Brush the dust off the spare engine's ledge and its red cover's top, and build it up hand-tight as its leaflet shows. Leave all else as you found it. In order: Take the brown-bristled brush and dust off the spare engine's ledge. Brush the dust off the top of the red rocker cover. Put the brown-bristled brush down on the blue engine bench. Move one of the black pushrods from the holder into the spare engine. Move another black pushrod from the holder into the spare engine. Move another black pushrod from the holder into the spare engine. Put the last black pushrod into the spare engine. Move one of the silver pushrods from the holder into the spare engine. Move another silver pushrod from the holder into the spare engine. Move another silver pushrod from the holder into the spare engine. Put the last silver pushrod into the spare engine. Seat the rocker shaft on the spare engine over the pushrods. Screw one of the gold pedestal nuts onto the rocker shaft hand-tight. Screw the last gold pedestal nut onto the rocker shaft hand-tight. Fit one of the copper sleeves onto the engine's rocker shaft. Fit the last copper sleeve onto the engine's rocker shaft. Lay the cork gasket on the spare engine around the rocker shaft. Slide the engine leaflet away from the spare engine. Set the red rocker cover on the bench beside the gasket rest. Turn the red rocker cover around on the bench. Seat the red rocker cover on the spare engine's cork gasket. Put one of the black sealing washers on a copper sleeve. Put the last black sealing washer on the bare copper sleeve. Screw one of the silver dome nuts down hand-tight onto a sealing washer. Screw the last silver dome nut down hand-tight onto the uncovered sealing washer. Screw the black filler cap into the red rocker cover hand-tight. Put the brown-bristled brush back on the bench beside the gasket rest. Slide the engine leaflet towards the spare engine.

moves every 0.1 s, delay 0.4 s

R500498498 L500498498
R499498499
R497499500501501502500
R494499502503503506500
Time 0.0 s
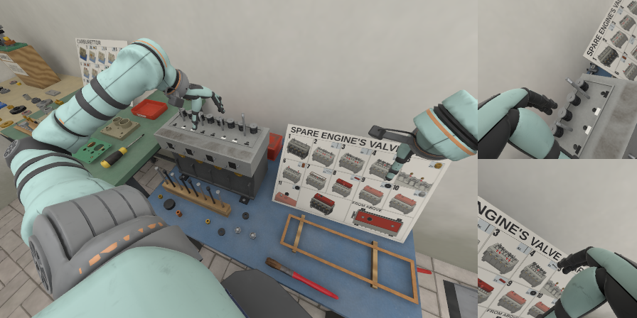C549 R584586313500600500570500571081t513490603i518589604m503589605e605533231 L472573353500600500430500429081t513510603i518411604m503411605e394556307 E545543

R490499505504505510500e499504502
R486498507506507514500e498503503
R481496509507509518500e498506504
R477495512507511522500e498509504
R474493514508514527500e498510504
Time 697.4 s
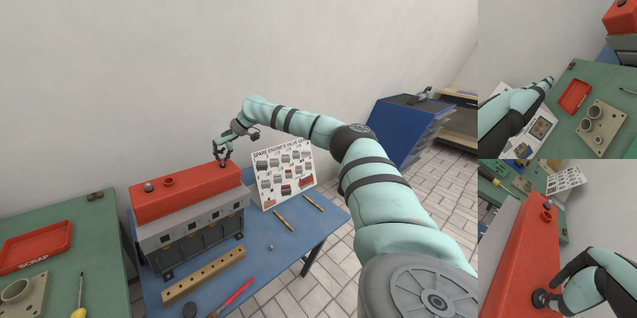C534 R491589379500600501400500495003t512528604i513550605m505536562e566544332 L379577261500600499536499407025t546413563i522380581m504371586e380540166 E467530

E442562
hold
hold
hold
hold
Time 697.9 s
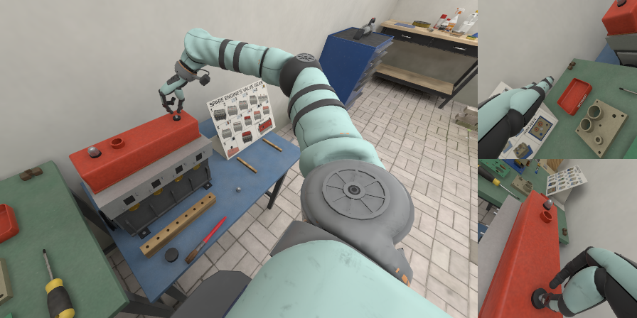C550 R448582374500600500405500467003t512528604i513550605m505536562e533537349 L372570230500600499560499420025t546413563i522380581m504371586e400533139 E451546

hold
hold
R503497500t500499500i500501500
R510490499500503500500t500493500i499507500
R521484497500506500500t500489500i499511500
R535489494500508500500i500510500
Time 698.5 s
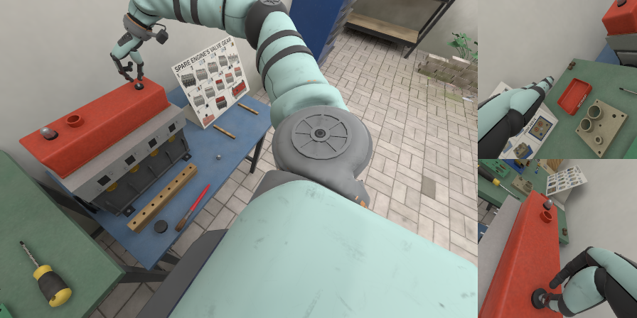C556 R431580370500600500410500457003t512528604i513550605m505536562e519535354 L373568218500600499569499427025t546413563i522380581m504371586e410530130 E444553

R546498492500511500500
R546511489499512500500
R542523487499512499500
R536532489499513499500
R533537491499513500500
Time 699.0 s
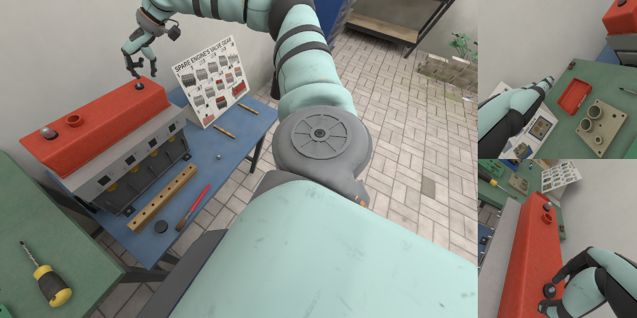C556 R443576368500600501406500467018t512518604i513560605m505536562e530531354 L373568218500600499569499427025t546413563i522380581m504371586e411530130 E444553

R531539495499512500500
R530540498499512500500
R527541499500512500500
R525543499500512499500
R523545499500512499500
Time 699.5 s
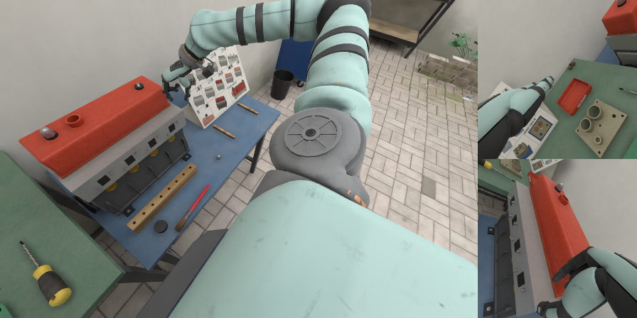C556 R464592363500600501400500491020t512517604i513562605m505536562e553528350 L372568218500600499569499427025t546413563i522380581m504371586e410531130 E444553

R521545499500513500500e498510503
R520545498500513500500
R519545497501512500500
R519545497501512500500
R518545498501512500500
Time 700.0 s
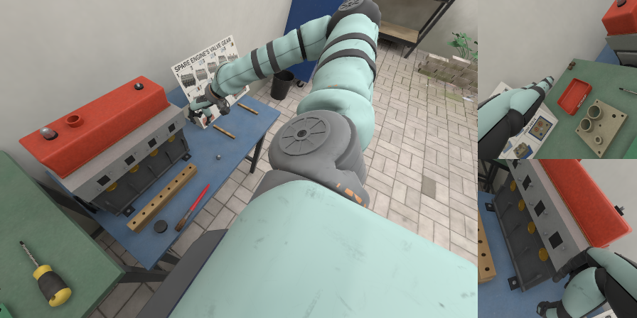C556 R477617363501600500401501515020t512517604i513562605m505536562e559531348 L372568218500600499569499427025t546413563i522380581m504371586e410531130 E444553

R516545499501512500500
R514544499501512500500
R511535499501510500500
R507523500502507500500
R503511500502504500500
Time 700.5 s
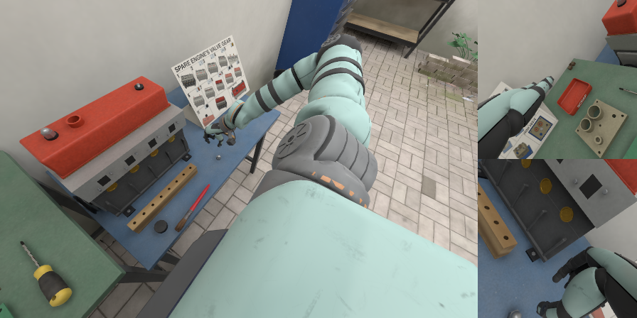C556 R487644361501600499407501538020t512517604i513562605m505536562e561545349 L372568218500600499569499427025t546413563i522380581m504371586e410531130 E444553

hold
R500499500
hold
R501500500
R500509501500498500500
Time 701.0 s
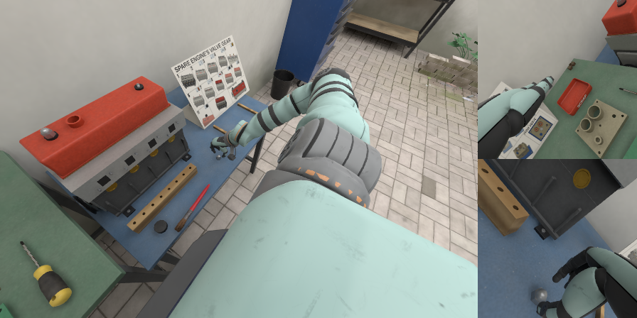C556 R491658361500600500413501550020t512517604i513562605m505536562e564562346 L372568218500600499569499427025t546413563i522380581m504371586e410531130 E444553

R499518502500497501500
R499518502
R500513501
R500507500
hold
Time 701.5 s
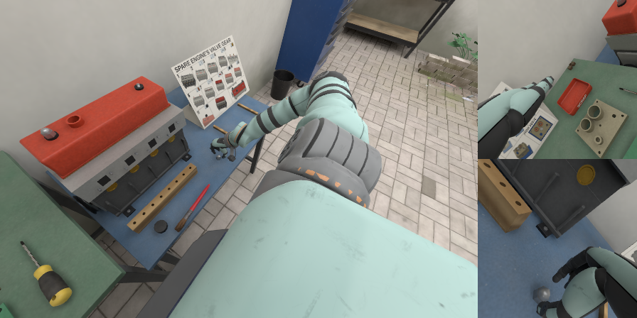C556 R491661361500600500412500548020t512517604i513562605m505536562e563564346 L372568218500600499569499427025t546413563i522380581m504371586e410531130 E444553

R501500499
Rt501503500i500498500
Rt501508500i500493500
Rt500505500i500494500
Rt501506499i501494499m500500499
Rt501511497i502489497m500500497
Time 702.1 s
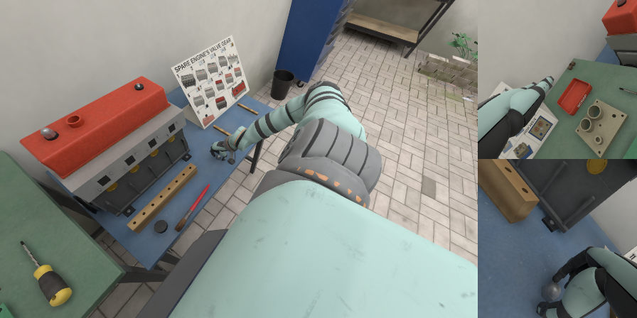C556 R491667362500600500412500548020t512517604i513562605m505536562e562570345 L372568218500600499569499427025t546413563i522380581m504371586e410531130 E444553

Rt501513496i502486496
R501499499t501511497i501489497m500500497
Rm500500497 E502497
E518481
Rm500500497 E544454
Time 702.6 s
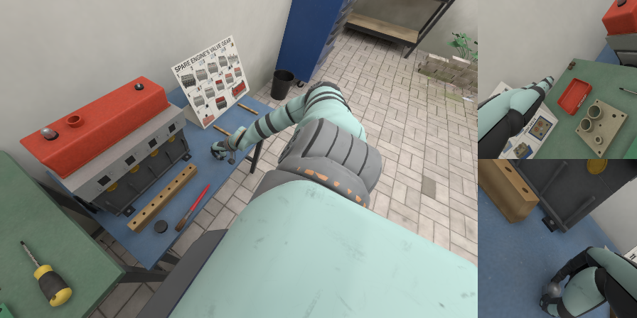C556 R491667362500600500412500548008t513525603i514554604m505536560e562570345 L372568218500600499569499427025t546413563i522380581m504371586e410531130 E444553

Rt501510498 E569428
E579417
Ri501490497m500500498 E568428
hold
hold
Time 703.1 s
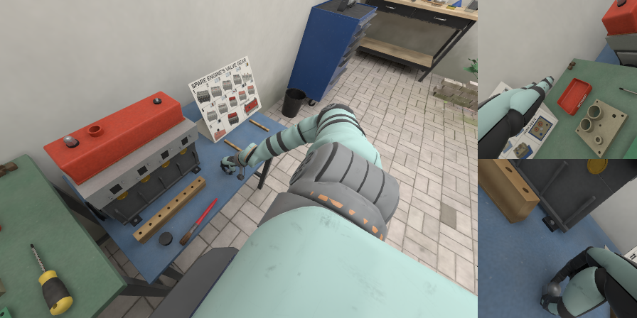C550 R506669360500600500418500557007t513526603i513554604m506536556e574572335 L372570230500600499560499420025t546413563i522380581m504371586e400533139 E450547

Rt501511497i502489497m500501499
hold
hold
hold
hold
